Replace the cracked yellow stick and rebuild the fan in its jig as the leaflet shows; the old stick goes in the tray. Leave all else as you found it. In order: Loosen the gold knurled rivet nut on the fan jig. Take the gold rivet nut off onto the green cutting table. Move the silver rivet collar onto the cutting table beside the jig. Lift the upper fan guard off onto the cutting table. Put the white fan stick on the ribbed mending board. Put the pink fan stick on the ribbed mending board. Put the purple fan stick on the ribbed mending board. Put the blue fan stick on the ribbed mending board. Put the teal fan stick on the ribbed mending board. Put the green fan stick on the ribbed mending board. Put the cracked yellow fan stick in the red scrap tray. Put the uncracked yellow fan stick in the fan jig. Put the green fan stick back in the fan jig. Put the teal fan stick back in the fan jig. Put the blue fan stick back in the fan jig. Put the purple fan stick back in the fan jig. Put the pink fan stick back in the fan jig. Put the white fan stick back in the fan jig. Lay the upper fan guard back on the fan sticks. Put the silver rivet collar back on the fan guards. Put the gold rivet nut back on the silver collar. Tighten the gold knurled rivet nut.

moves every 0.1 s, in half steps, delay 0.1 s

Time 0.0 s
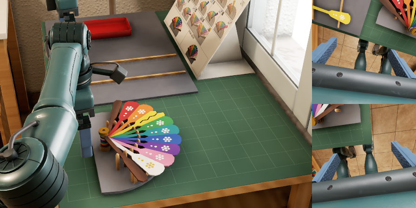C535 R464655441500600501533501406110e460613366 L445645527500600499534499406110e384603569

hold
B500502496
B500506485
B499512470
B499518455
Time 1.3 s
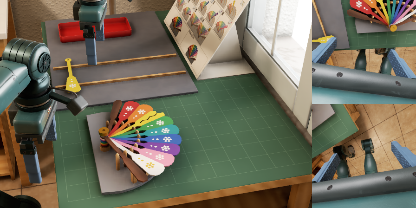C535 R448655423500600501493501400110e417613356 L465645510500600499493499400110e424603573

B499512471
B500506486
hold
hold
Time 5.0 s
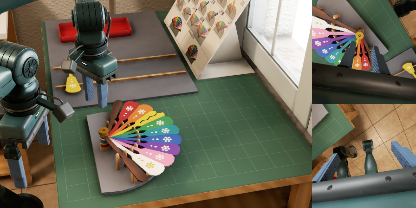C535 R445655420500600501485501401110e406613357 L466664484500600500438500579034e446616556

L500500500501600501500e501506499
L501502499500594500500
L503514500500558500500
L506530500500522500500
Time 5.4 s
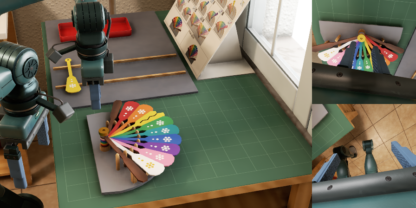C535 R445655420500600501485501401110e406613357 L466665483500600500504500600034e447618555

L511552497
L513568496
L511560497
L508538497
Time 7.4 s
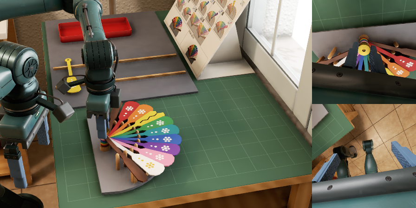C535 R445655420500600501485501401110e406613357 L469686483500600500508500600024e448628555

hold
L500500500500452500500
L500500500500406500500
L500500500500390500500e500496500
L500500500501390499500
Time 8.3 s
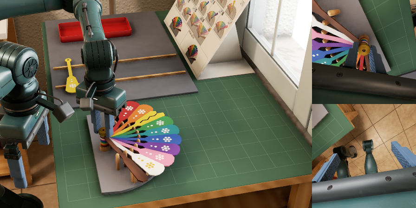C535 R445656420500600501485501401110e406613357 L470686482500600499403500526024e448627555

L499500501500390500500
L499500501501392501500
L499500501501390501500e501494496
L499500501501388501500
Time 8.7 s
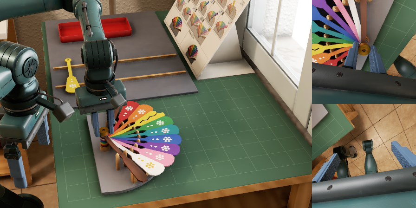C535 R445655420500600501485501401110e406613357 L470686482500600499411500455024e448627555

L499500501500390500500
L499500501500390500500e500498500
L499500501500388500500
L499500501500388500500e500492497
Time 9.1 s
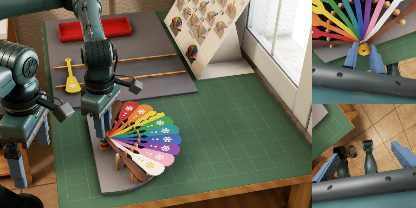C535 R445655420500600501485501401110e406613357 L470686483500600499474499403024e448626555

L499500501500390500500
L500500500501388501500
L500500500501390501500e501494496
L497500500500390500500
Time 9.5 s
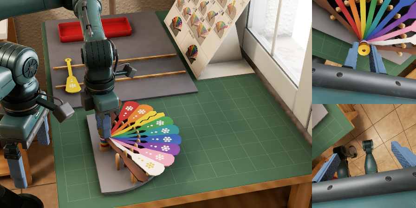C535 R445655420500600501485501401110e406613357 L470686483500600500554500416024e448625555

L497500500499388499500
L500500500500396500500e500498500
L500500500499436501500
L500500500500476500500
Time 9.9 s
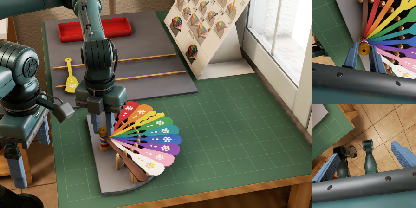C535 R445655420500600501485501401110e406613357 L470686483500600499598500480024e448624555

hold
hold
L500500500500500500510
L500500500500500500508
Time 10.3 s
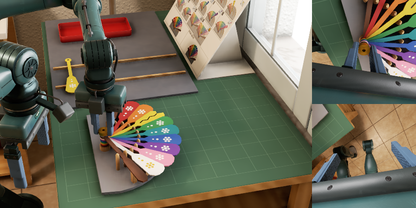C535 R445655420500600501485501401110e406613357 L470686483500600500598500482024e448624555

hold
hold
L500500500500508500500
L500500500500546500500
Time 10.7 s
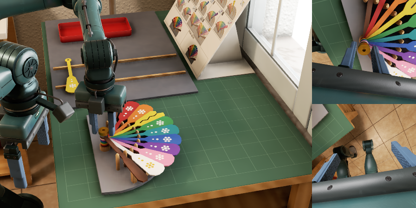C535 R445655420500600501485501401110e406613357 L470686483500600500598500480032e448625555

L500500500501588501500e500500500
L500500500501606501500
L500500500500610500500
L500500500500612500500e500500500
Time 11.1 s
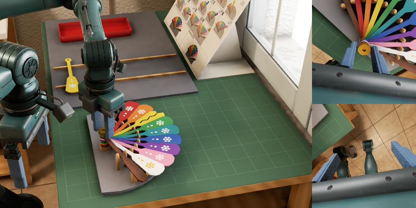C535 R445655420500600501485501401110e406613357 L469686483500600500559500419032e448625555

L500500500500612500500
L500500500500610500500
L500500500501610501500
L500500500501610501500e500498500
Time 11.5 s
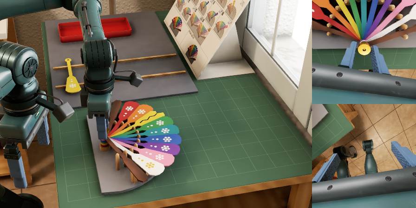C535 R445655420500600501485501401110e406613357 L469686483500600500490500401032e448626555

L500500500500610500500
L500500500500610500500
L500500500500610500500
L500500500500610500500e500500500
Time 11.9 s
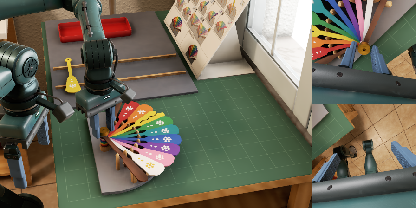C535 R445655420500600501485501401110e406613357 L469686483500600499413500451032e448627555

L500500500501608501500
L500500500501610501500
L500500500500612500500
L500500500500610500500e500500500
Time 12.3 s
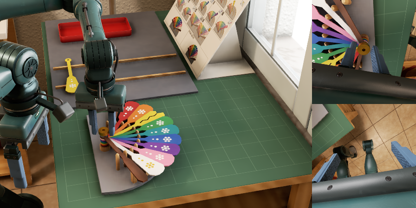C535 R445655420500600501485501401110e406613357 L469686483500600500405500531032e448628555

L500500500500610500500
L500500500500612500500
L500500500500610500500e500502500
L500500500500610500500
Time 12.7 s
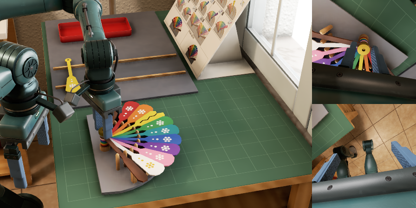C535 R445655420500600501485501401110e406612357 L469686483500600500459500591032e448628555

L500500500500612500500
L500500500500610500500e500500500
L500500500500610500500
L500500500500612500500
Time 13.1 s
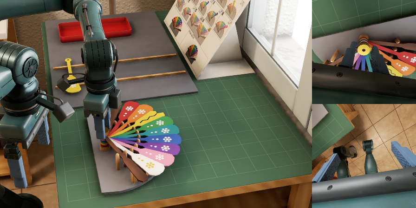C535 R445655420500600501485501401110e406612357 L469686483500600500540500592032e448628555

L500502500500604500500
Re499500501 L500500500500562500500e500496500
L500500500500522500500
hold
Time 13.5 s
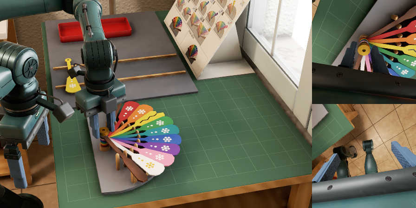C535 R445655420500600501485501401110e406612357 L469686483500600500579500561032e448628555

L500498500500500500468
L500500500
hold
hold
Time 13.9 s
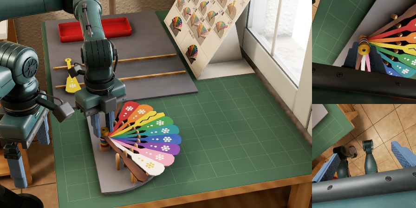C535 R445655420500600501485501401110e406612357 L469686483500600500579500561024e448628555

hold
hold
L500500500500454500500
L500500500500406500500
L500500500500390500500e500498500
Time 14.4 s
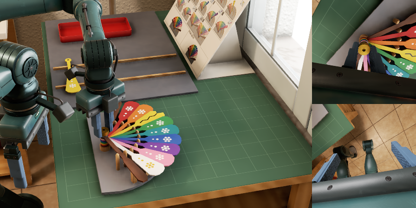C535 R445655420500600501485501401110e406612357 L469686483500600500554500584024e448629555

L500500500500390500500
L500500500500388500500e500496500
L500500500500390500500
L500500500500390500500e500496500
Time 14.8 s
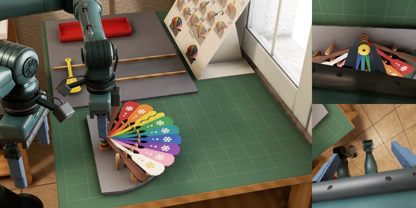C535 R445655420500600501485501401110e406612357 L469686483500600500474500596024e448628555

L500500500500390500500
L500500500500390500500e499492501
L500500500500390500500
L500500500500388500500
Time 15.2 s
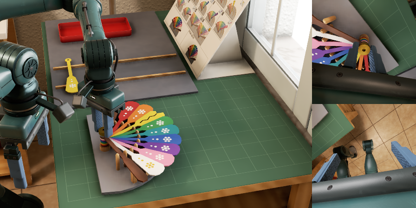C535 R445656420500600501485501401110e406613357 L469686482500600499411500546024e448627555

L500500500500388500500
L499500501500388500500e500494500
L499500501500390500500
L499500501500388500500
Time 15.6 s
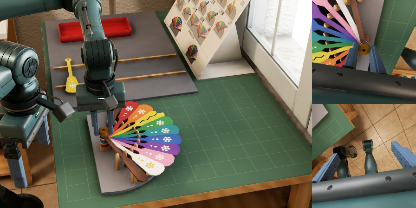C535 R445655420500600501485501401110e406612357 L470686482500600499407500464024e448626555

L500500500501388501500e501496496
L500500500501390501500
L499500501500392500500
L499500501500388500500e500498500
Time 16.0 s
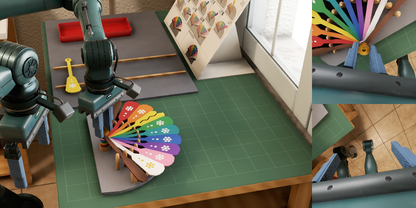C535 R445655420500600501485501401110e406612357 L470686483500600500464500407024e448626555

L499500501500388500500
L500500500500390500500e499492501
L500500500500392500500
L500500500500390500500
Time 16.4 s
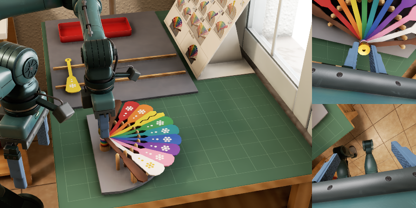C535 R445656420500600501485501401110e406612357 L470686483500600500536499407024e448625555

L500500500500390500500e500494500
L500500500500388500500
L500500500500396500500
L500500500500436500500
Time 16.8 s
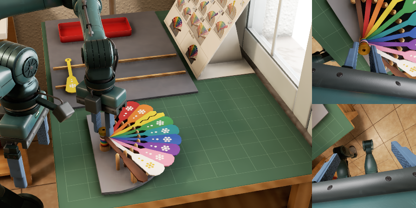C535 R445655420500600501485501401110e406612357 L470686483500600500596500472024e448625554

hold
hold
hold
L500500500500500500510
L500500500500500500508
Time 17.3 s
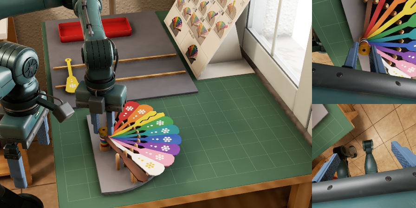C535 R445655420500600501485501401110e406612357 L470686483500600500598500482024e448625554

hold
hold
L500500500500524500500
L500500500500570500500e500498500
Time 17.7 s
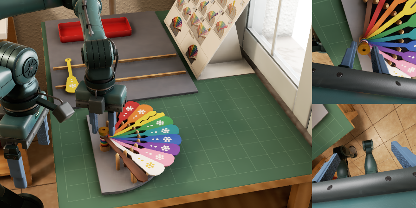C535 R445655420500600501485501401110e406612357 L470686483500600500598500480032e448625554

L500500500500602500500
L500500500500608500500
L500502500500610500500e500504500
L500500500500612500500
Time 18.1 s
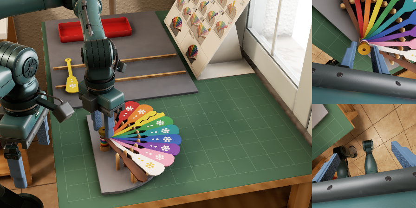C535 R445655420500600501485501401110e406612357 L470686483500600500559500419032e448625555

L500500500500612500500
L500500500500610500500e500500500
L500500500501610501500
L500500500501610501500
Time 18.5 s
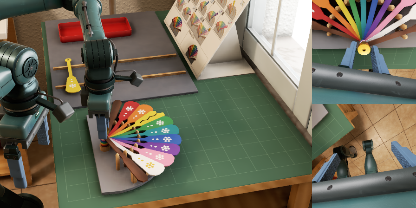C535 R445655420500600501485501401110e406612357 L470686483500600499489499401032e448626555

L500500500500612500500
L500500500500610500500e499498504
L500500500500610500500
L500500500500610500500
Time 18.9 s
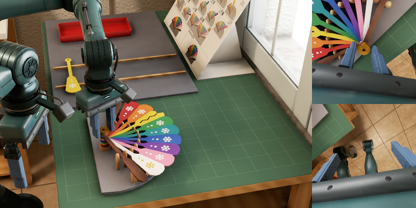C535 R445655420500600501485501401110e406612357 L470686483500600499413500450032e448626555

L499500501500610500500
L500500500500610500500e500500500
L500500500500610500500
L500500500500612500500
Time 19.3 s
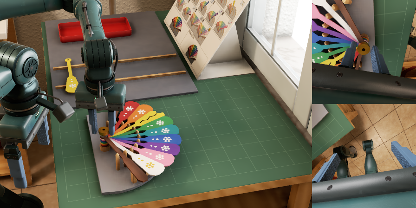C535 R445655420500600501485501401110e406612357 L470686483500600499405500531032e448627555

L500500500500610500500
L500500500501610499500e500496500
Re501506501 L500500500501610499500
L500500500500612500500
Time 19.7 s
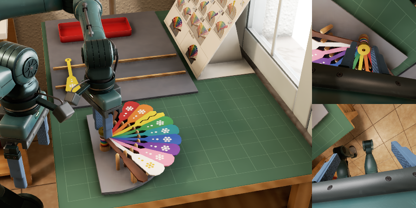C535 R445655420500600501485501401110e406612357 L469686483500600500459500591032e448628555

L500500500501610501500e500500500
L500500500500610500500
L499500499500610500500
L500500500500612500500
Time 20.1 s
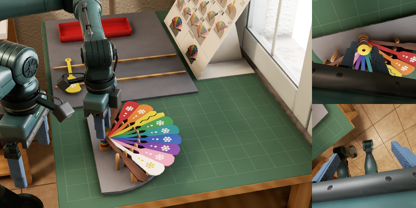C535 R445655420500600501485501401110e406613357 L469686483500600500540500592032e448628555

L500500500500588500500e500500500
L500500500500540500500
L500500500500510500500
hold
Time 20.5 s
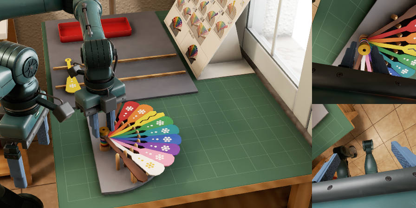C535 R445655420500600501485501401110e406612357 L469686483500600499579500561032e448628555

L500500500500498500468
hold
L500500500500500500500
hold
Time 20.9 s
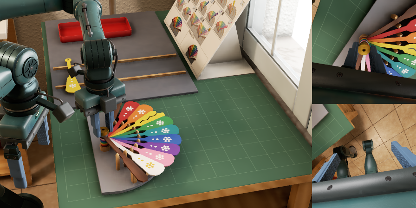C535 R445655420500600501485501401110e406612357 L469686483500600500579500561024e448628555

hold
hold
L500500500500454500500
L500500500500406500500e500498500
L500500500500392500500
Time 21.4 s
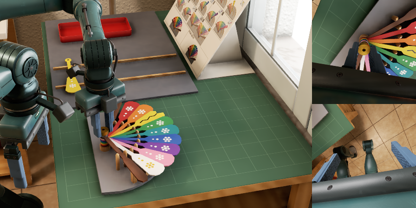C535 R445655420500600501485501401110e406612357 L469686483500600500570500572024e448629555

L500500500500392500500e500496500
L500500500500390500500
L500500500500388500500e500496500
L500500500500388500500
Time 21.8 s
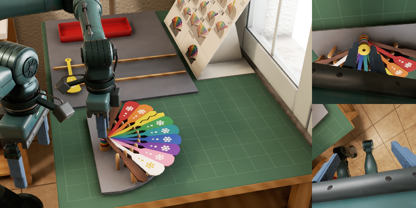C535 R445655420500600501485501401110e406612356 L469686483500600499484501599024e448628555

L500500500500390500500e499492501
L500500500500390500500
L500500500500390500500
L500500500500390500500
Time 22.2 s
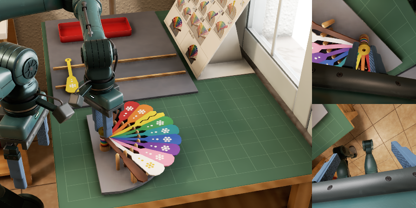C535 R445655420500600501485501401110e406613357 L469686482500600499416501554024e448627555

L499500501500390500500e500492500
L500500500500388500500
L500500500500390500500
L499500501500388500500
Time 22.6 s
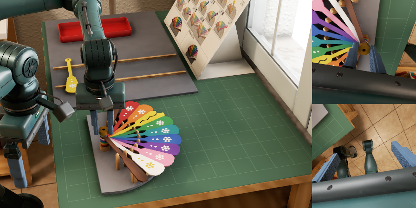C535 R445655420500600501485501401110e406613357 L470686482501600499401500485024e448626555

L499500501500390500500e500498500
L500500500499390501500
L500500500499388501500e500490497
L500500500500388500500
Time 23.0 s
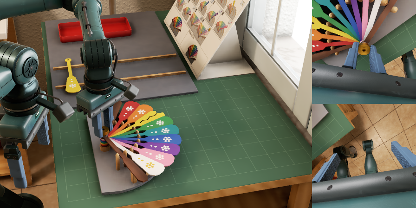C535 R445655420500600501485501401110e406613357 L470686483500600499455500411024e448626555

L500500500500392500500
L500500500500390500500
L500500500500388500500e500496500
L500500500500390500500
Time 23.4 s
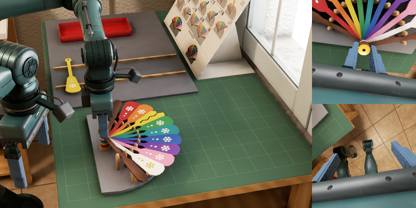C535 R445655420500600501485501401110e406613357 L470686483500600500526500404024e448626554

L500500500499390499500
L500500500499388499500e499492501
L500500500500398500500
L500500500500436500500
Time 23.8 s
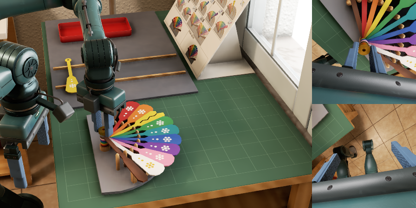C535 R445655420500600501485501401110e406613357 L470686483500600499593500464024e448624554

L500500500500478500500
hold
hold
L500500500500500500510
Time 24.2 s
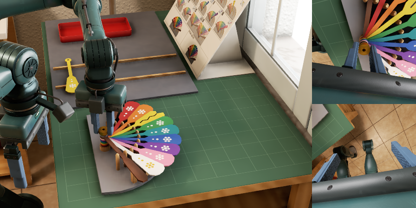C535 R445655420500600501485501401110e406613357 L470686483500600499598500482024e448624555

L500500500500500500508
hold
hold
L500500500500524500500
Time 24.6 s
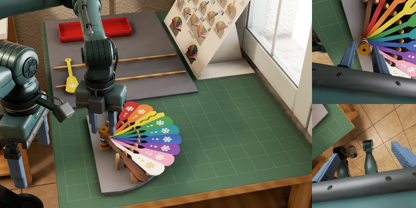C535 R445655420500600501485501401110e406613357 L470686483500600499598500482034e448624555

L500500500500570500500
L500500500500600500500e500500500
L500500500500608500500
L500500500500610500500
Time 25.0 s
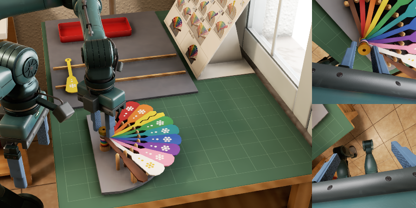C535 R445655420500600501485501401110e406613357 L470686483500600499567499425032e448625555

L499500501501610501500
L500500500500612500500e500500500
L501500499500612500500
L500500500500610500500
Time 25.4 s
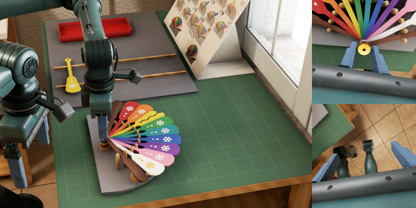C535 R445655420500600501485501401110e406613357 L470686483500600499489499401032e448626555

L500500500500610500500
L500500500500612500500e500500500
L500500500500610500500
L500500500500610500500
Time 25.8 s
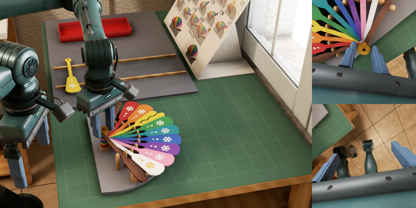C535 R445655420500600501485501401110e406612357 L470686482500600499419499441032e448626555

L499502501503610500500
L500500500501610499500e500498500
L499498499500612500500
L500498500500610500500
